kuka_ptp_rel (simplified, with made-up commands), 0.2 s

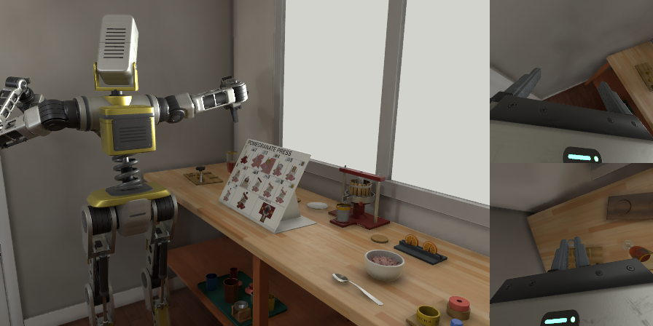R joints 41 106 -38 81 -93 80 77, 318 -688 321, 18 -32 -93, -98 5 -21, 13. L joints 55 48 -21 112 -109 86 7, 516 214 379, 63 -44 -64, -58 -82 0, 110. Torso joints 461. Base. Camera -1461 404 551, 82 -53 -22, -54 -84 0

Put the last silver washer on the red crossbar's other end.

R: PTP_REL {A1 0.64, A2 0.87, A3 -1.21, A4 0.77, A5 0.54, A6 -1.07, A7 0.25}
R: GRIP(9.3)
L: PTP_REL {A1 -0.08, A2 0.19, A3 0.20, A4 0.41, A5 0.13, A6 0.07, A7 0.21}
SET_base({forward -9.6, left 0.0, turn_left 0.00})
